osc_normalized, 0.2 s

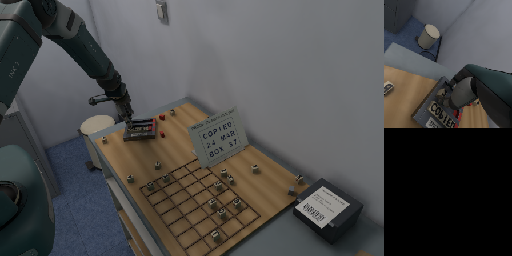R 483 425 53, 5 -23 -97, 48 86 -18, 8, tips 15 29 125, 15 62 125, 6 44 72. Base. Camera 207 -482 655, 43 69 -58, 82 -57 -6

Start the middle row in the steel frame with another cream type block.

[-0.013, -0.008, -0.015, 0.096, -0.096, -0.001, 0.91, 0.000, 0.000, 0.000, 0.000, 0.000, 0.000, 0.000, 0.000, 0.000, 0.000, 0.000, 0.000]
